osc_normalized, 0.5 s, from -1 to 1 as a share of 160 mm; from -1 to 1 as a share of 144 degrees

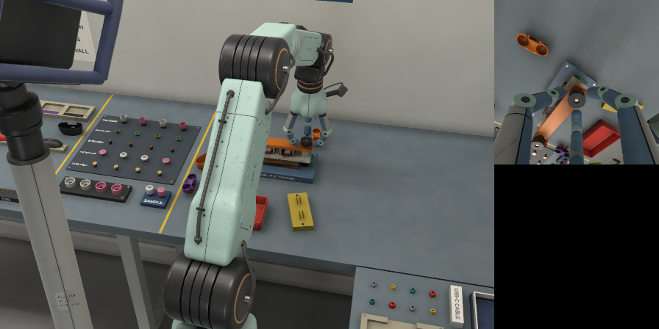R 495 -268 107, 0 0 -100, -97 23 0, 40, tips 0 -28 147, 24 14 146, -24 14 147. Base. Camera -628 -8 1002, 76 -7 -65, -12 -99 -2

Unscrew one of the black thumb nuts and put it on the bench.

[0.001, 0.000, -0.037, 0.000, 0.000, 0.000, 0.66, 0.000, 0.066, 0.005, -0.028, -0.016, 0.002, 0.054, -0.031, 0.003, 0.000, 0.000, 0.000]
